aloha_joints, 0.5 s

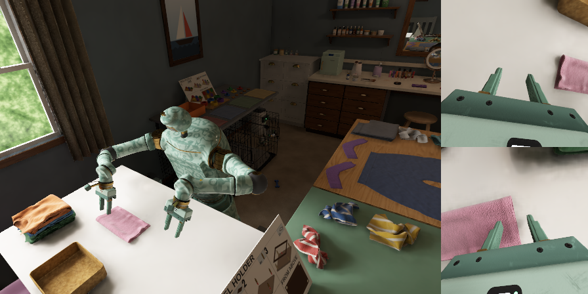R joints 102 39 -74 104 105 -110 97, 623 -167 31, 34 4 -94, 1 -100 -4, 51. L joints 133 65 -101 119 112 -87 82, 573 274 96, 44 -13 -89, 0 -99 14, 51. Torso joints 137. Base. Camera 1054 935 920, -69 -54 -49, -59 81 -6
[2.327, 1.133, -1.768, 2.071, 1.957, -1.511, 1.430, 0.47, 1.774, 0.678, -1.290, 1.809, 1.840, -1.925, 1.701, 0.47, 0.137, 0.000, 0.000, 0.000]

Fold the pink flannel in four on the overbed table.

[2.326, 1.132, -1.768, 2.069, 1.957, -1.511, 1.429, 0.47, 1.736, 0.676, -1.292, 1.811, 1.793, -1.889, 1.689, 0.35, 0.137, 0.000, 0.000, 0.000]
